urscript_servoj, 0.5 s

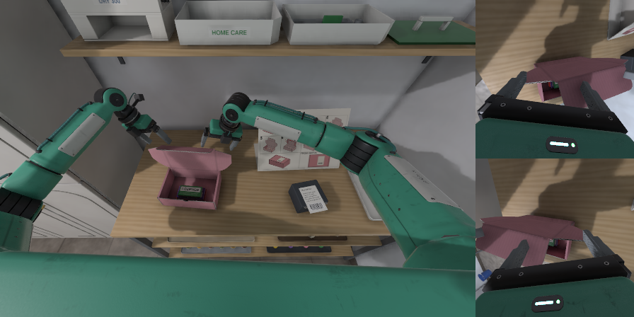R joints 68 13 -78 86 71 -73 59, 606 101 244, 9 37 -93, 19 -92 -35, 107. L joints 43 50 -37 90 80 -91 9, 620 341 246, 5 -38 -92, -29 -89 35, 107. Torso joints 815. Base. Head 2 52. Camera 131 5 778, 61 2 -79, 4 -100 0
servoj([1.1924, 0.2188, -1.3569, 1.4942, 1.2381, -1.2737, 1.0342]) # right
rq_move(7) # right
servoj([0.7535, 0.8661, -0.6394, 1.5738, 1.3969, -1.5817, 0.1594]) # left
rq_move(8) # left
set_torso([0.815])
set_base([0.000, 0.000, 0.0000])
set_head([0.0378, 0.9090])

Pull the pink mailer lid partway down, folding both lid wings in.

servoj([1.1459, 0.2203, -1.3924, 1.5069, 1.1438, -1.2256, 1.1761]) # right
servoj([0.6737, 0.8758, -0.6319, 1.5982, 1.3451, -1.4909, 0.2658]) # left
set_base([0.000, 0.000, -0.0002])
set_head([0.0394, 0.9080])
